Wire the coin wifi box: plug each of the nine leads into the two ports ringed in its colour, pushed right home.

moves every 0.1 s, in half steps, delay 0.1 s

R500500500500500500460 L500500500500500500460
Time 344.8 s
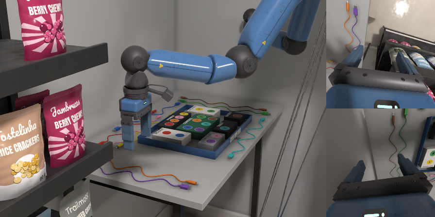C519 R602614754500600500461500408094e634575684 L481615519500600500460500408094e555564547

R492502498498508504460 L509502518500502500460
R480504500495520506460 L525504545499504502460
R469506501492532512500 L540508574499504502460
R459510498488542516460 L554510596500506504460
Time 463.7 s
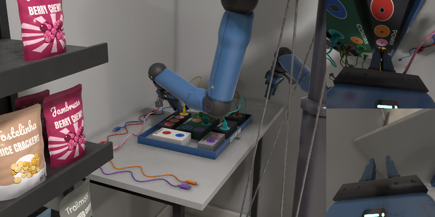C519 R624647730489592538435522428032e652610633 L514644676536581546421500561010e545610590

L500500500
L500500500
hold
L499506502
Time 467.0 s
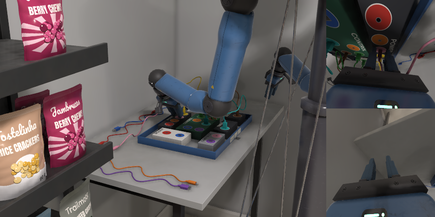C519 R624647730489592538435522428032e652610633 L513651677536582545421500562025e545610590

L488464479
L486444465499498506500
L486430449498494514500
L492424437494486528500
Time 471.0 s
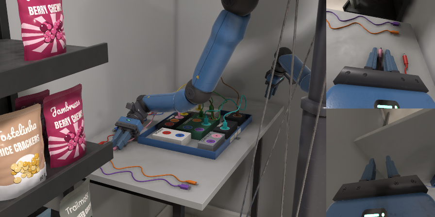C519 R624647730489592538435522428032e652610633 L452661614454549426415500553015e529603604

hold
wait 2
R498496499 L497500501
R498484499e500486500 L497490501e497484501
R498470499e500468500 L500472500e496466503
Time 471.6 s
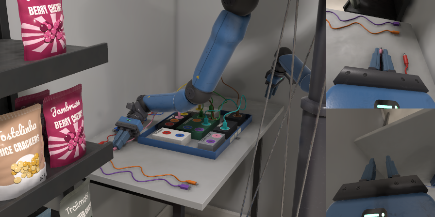C519 R624647730489592538435522428032e652610633 L452661615454550426415500553011e529603604

R500456500e499458502 L500456500e499458502
R503448499e498458504 L503448499e502460496
R503450499e499458502 L503450499e501460498
R500456500e499458502 L500456500e500458500
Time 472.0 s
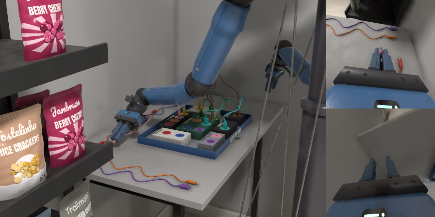C519 R624638730489592538435522428032e652602633 L451653615454550426415500553011e530595604

R499460502e500458500 L497458501e497458501
R499460502e500460500 L500458500500498500500e499458502
R500460500e500460500 L500460500e499460502
R501462498e500462500 L500462500e500460500
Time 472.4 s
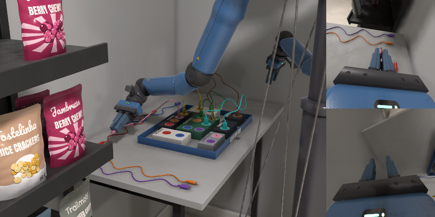C519 R624629730489592538435522428032e652592633 L451644615454550426415500553011e530585604

R501472498e501462498 L501472498e496460503
R500486500e501474498 L500486500e496472503
Le499490502
L500500500
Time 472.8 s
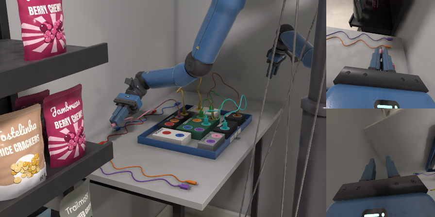C519 R624622730489592538435522428032e652585633 L451637615455550426415500552011e529577605

hold
hold
L520496500508498502500
L542494504518494504500
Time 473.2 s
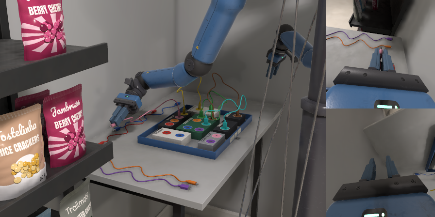C519 R624622730489592538435522428032e652585633 L451637615455550426415500552011e529577605

L568490506530488507500
L588484506538484509500
L604480505543486507500
L612476502548486505500
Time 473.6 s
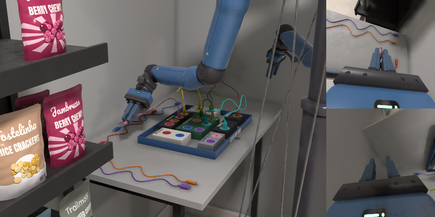C519 R624622730489592538435522428032e652585633 L465635616458563435411485544011e541583594

L614474498553486505500
L614472496554486503500
L615468495555486501500
L614466492553488501500
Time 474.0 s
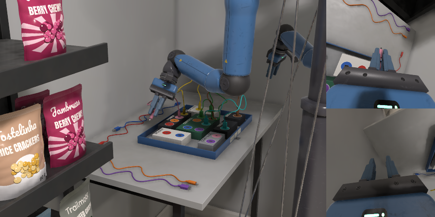C519 R624622730489592538435522428032e652585633 L491629616460583460409468525011e558587573

L613466489555488497500
L610466488556488493500
L604468489557488491500
L600474494557490487500
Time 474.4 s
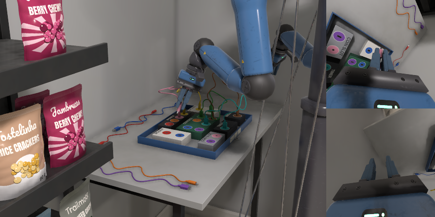C519 R624622730489592538435522428032e652585633 L516621614463593494407463502011e570581546

L597492506554492479500
L594516522551494476500
L580550536543498474500
L567580540532502475500
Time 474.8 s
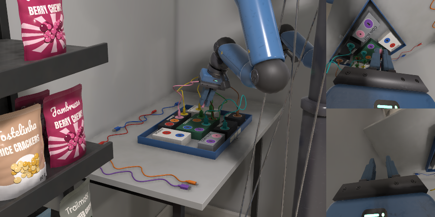C519 R624622730489592538435522428032e652585633 L537619615475592530404479483011e569566519

L551594533523500480500
L534594522517496483500
L519578511510496489500
L507556503
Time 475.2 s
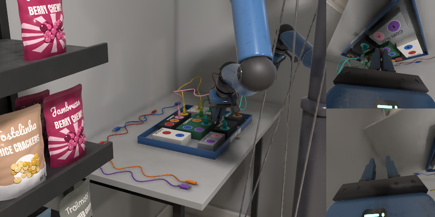C519 R624622730489592538435522428032e652585633 L549638622489588547402498480011e560565517

R501500498 L503530499
hold
hold
hold
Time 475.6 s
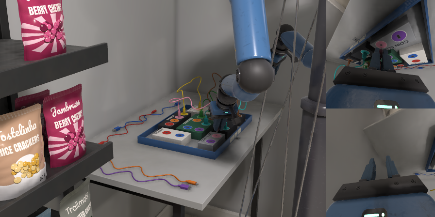C519 R624622730489592538435522428032e652585633 L550645622490587548402500479011e560567519

hold
hold
L499510502502500501500
L498520504
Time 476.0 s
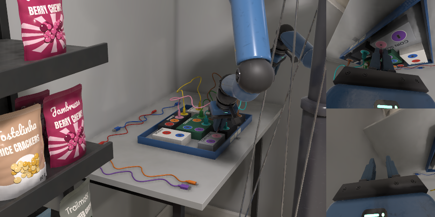C519 R624622730489592538435522428032e652585633 L550645622490587548402500479011e560567519

L498520504
L500514500
L501512498497500501500
L499514497
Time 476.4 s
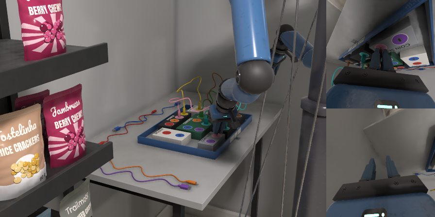C519 R624622730489592538435522428032e652585633 L550649623490587549402500479011e560568520

hold
hold
L500516496
L500522496496500498500
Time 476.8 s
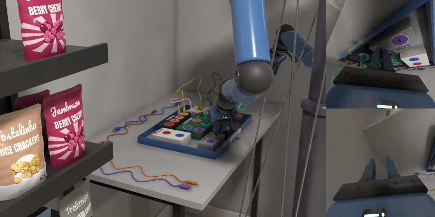C519 R624622730489592538435522428032e652585633 L550650623489586549402499479011e560568521

L500524496495500497500
L500522496
hold
hold
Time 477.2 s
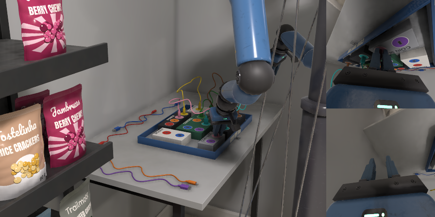C519 R624622730489592538435522428032e652585633 L550651623490586549402500479011e560568521

L500510496
L500502496
L499498497496500500500
L499496497
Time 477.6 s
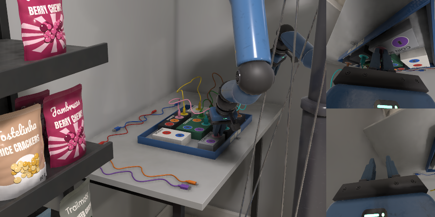C519 R624622730489592538435522428032e652585633 L550651623490587548402500479011e560569521

hold
hold
hold
hold
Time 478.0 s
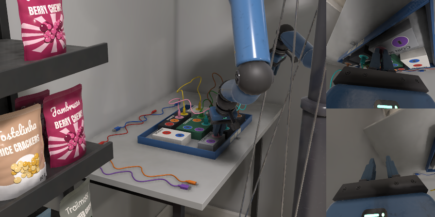C519 R624622730489592538435522428032e652585633 L550651623490587547402500479011e560569522

L499498497
L500500500502500501514
hold
L500500500500500500500
hold
L500498500
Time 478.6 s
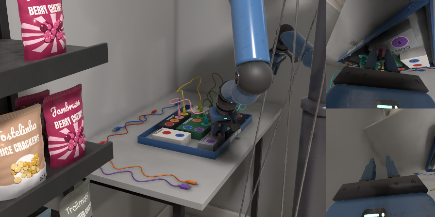C519 R624622730489592538435522428032e652585633 L550651623490587548402500480025e560569521

L502482490
L503462479
L502436468496504503500
L502416459495508506500
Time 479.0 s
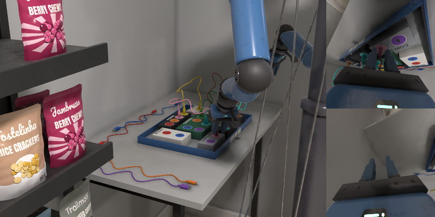C519 R624622730489592538435522428032e652585633 L550647621490587548402500479025e559566518

L499400455488520516500
L494396457481530526500
L490418464473528529500
L489446473466520530505
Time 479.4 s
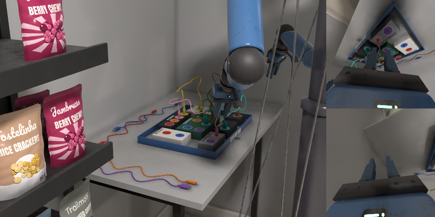C519 R624622730489592538435522428032e652585633 L550629612487589543401490491025e549557509

L490464489464506529500
L496470505466494526500
L520464538478488514500
L541454572495488502500
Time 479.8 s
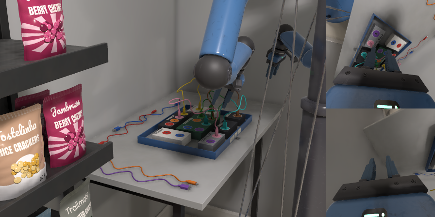C519 R624622730489592538435522428032e652585633 L547616608469593519406467507030e533567524

L541452597511490494500
L533452608523488489500
L517450610528482487500
L502446609530480483500
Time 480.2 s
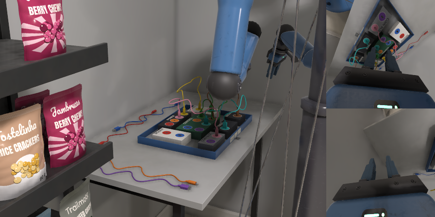C519 R624622730489592538435522428032e652585633 L555607625469593520405469499030e544581546

L495444610534480474500
L491446608536480466500
L480454594539482465500
L468462578543482465500
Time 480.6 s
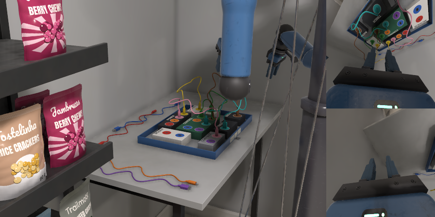C519 R624622730489592538435522428032e652585633 L555594652483590541403493476030e555586563

L461470559547478467500
L455476543546476468500
L452482531544472472500
L449486524543468474500
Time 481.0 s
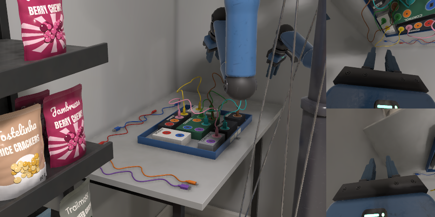C519 R624622730489592538435522428032e652585633 L547587667496574567411527464030e559585561

L443492522540466472500
L439498522538464471500
L434504522536462471500
L431506520535462468500
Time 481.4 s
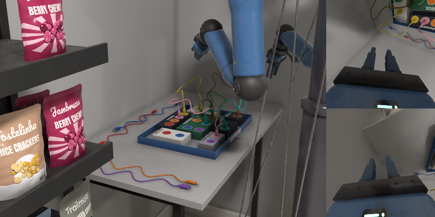C519 R624622730489592538435522428032e652585633 L536584672491555583427553456030e565583553

L424510522531462466500
L418514523528462464500
L414518524525464461500
L408524521524466458500
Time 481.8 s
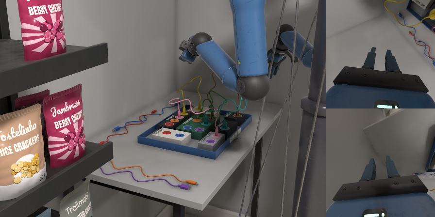C519 R624622730489592538435522428032e652585633 L517586678475536590462582457030e567584556

L405528513520466457500
L403532503519466454500
L406538489518468453500
L412544476518470453500
